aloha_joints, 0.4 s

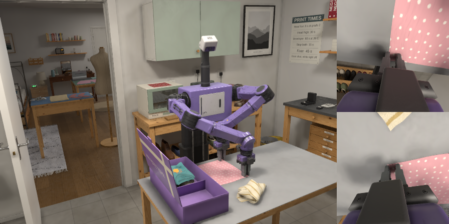R joints 87 14 67 86 -70 -77 94, 477 -10 13, 0 0 -100, 0 -100 0, 17. L joints 103 1 52 123 -84 -60 137, 248 -10 13, 0 0 -100, 0 -100 0, 19. Torso joints 812. Base. Camera 1524 -966 786, -87 40 -27, 43 90 -5
[1.793, 0.015, 0.910, 2.144, -1.470, -1.055, 2.397, 0.20, 1.516, 0.253, 1.163, 1.498, -1.216, -1.350, 1.646, 0.19, 0.812, 0.000, 0.000, 0.000]

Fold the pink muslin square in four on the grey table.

[1.786, 0.000, 0.914, 2.126, -1.463, -1.055, 2.395, 0.12, 1.517, 0.270, 1.158, 1.508, -1.222, -1.343, 1.638, 0.13, 0.811, 0.000, 0.000, 0.000]
